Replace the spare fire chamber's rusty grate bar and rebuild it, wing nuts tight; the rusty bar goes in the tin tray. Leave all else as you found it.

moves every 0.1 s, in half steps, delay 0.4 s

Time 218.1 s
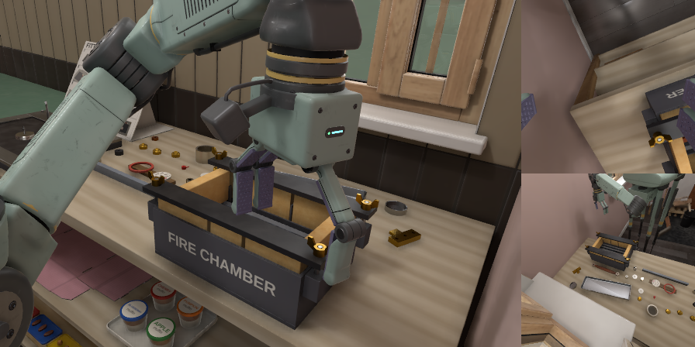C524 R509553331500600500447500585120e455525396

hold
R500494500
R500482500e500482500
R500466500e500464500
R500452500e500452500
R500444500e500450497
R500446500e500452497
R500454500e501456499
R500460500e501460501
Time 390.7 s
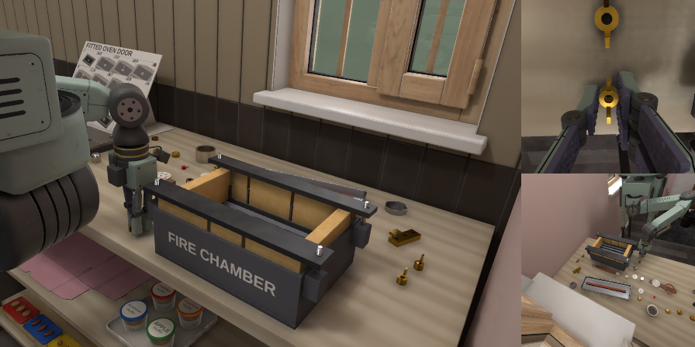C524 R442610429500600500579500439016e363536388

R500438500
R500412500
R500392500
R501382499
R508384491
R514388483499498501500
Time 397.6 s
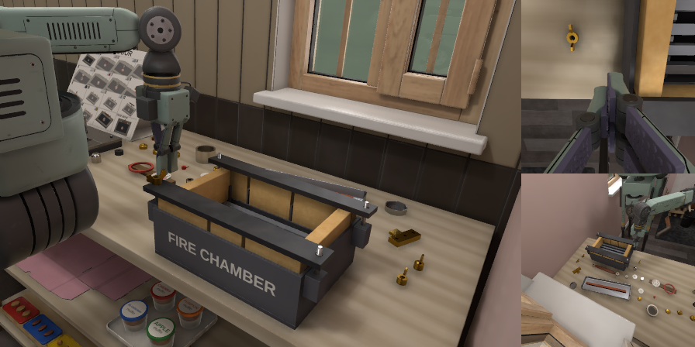C524 R460577425500600500582500443000e373524398

R455500463
R441502475
R439502500
R446502526
R476500543
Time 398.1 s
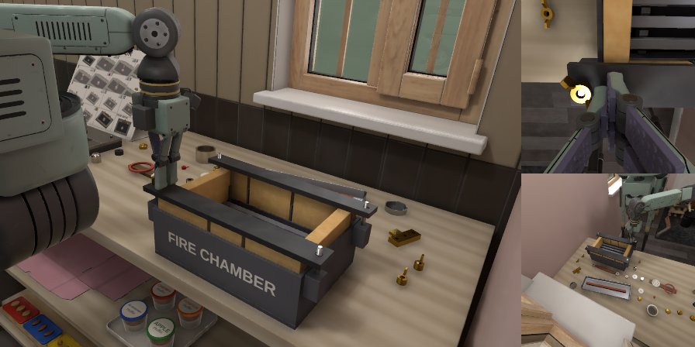C524 R460577412500600501582501442000e372522395

R500500552
R523500552
R531500549
R538500544
R542500534
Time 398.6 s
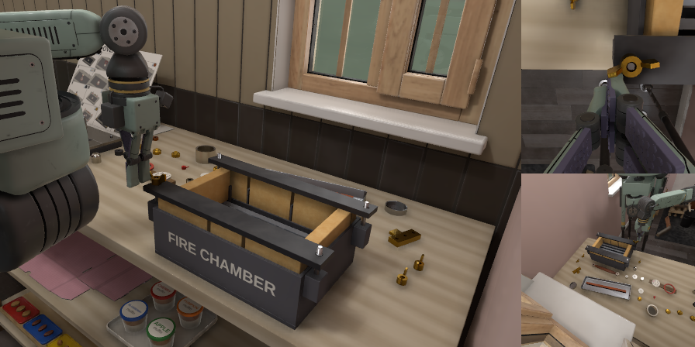C524 R449577416501600500582500442000e363528385

R548500507
R549500477
R532500451
R512500437
R490502441
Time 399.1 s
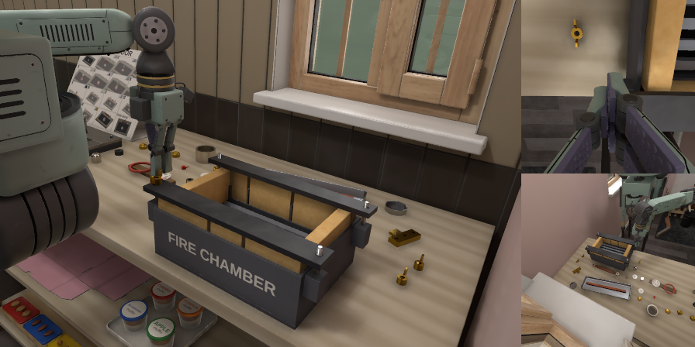C524 R457577426500600500582500443000e371525396

R473502450
R456500465
R443500476
R439500500
R447500524
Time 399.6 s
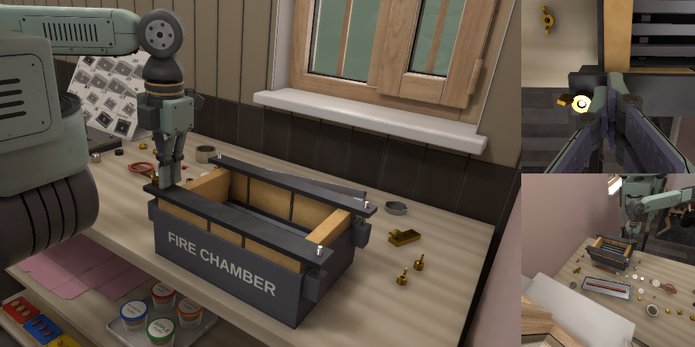C524 R461577414500600501582501443000e374522397

R474502545
R502502554
R523500552
R531500549e533494547
R538500544
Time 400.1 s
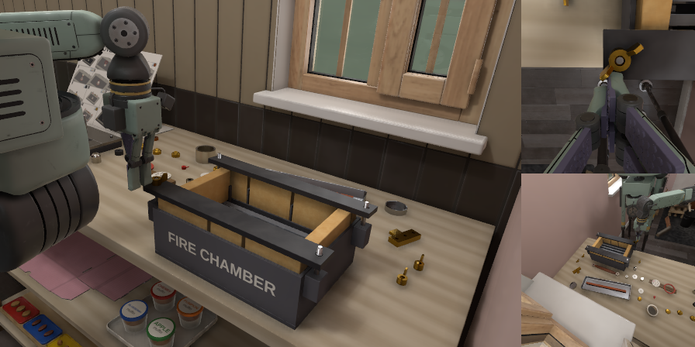C524 R449577413501600500582500442000e364528385

R542500534
R548500507
R547500476
R534500449
R514500439
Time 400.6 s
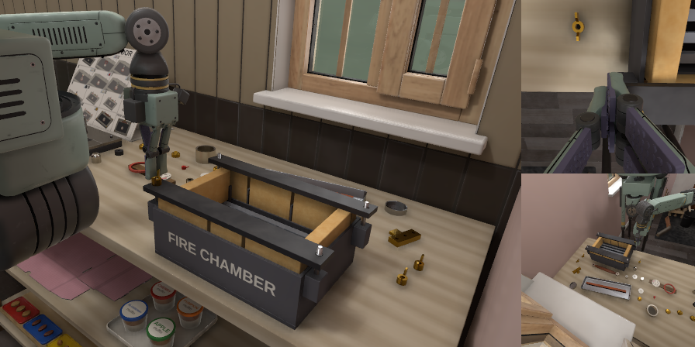C524 R455577425500600500582500443000e369528394

R490500441
R473500450
R456500465
R447500475
R460500487
